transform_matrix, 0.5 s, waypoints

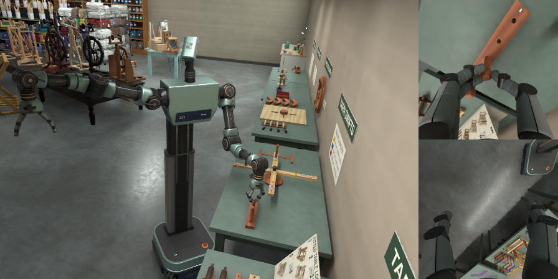R 263 -812 595, 0 0 -100, 0 100 0, 126, tips 0 -75 146, 12 74 147, -12 74 147. L 538 218 132, 0 0 -100, 13 99 0, 10, tips 0 13 144, 12 -12 145, -12 -15 146. Base. Camera 1659 -660 1170, -81 40 -43, 43 90 5
right matrix: -1.000 0.000 -0.002 0.263 0.000 1.000 0.001 -0.812 0.002 0.001 -1.000 0.595; gripper: 0.126; thumb: 0.000 -0.075 0.146; index: 0.012 0.074 0.147; middle: -0.012 0.074 0.147
left matrix: -0.991 0.134 0.003 0.538 0.134 0.991 -0.002 0.218 -0.003 -0.002 -1.000 0.132; gripper: 0.010; thumb: 0.000 0.013 0.144; index: 0.012 -0.012 0.145; middle: -0.012 -0.015 0.146
base: 0.000 0.000 0.000

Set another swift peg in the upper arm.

right matrix: -1.000 0.000 -0.001 0.262 0.000 1.000 0.000 -0.812 0.001 0.000 -1.000 0.595
left matrix: -0.990 0.142 -0.005 0.550 0.142 0.990 0.001 0.259 0.005 0.001 -1.000 0.176; gripper: 0.000; thumb: 0.000 -0.014 0.128; index: 0.012 0.008 0.135; middle: -0.012 0.006 0.136
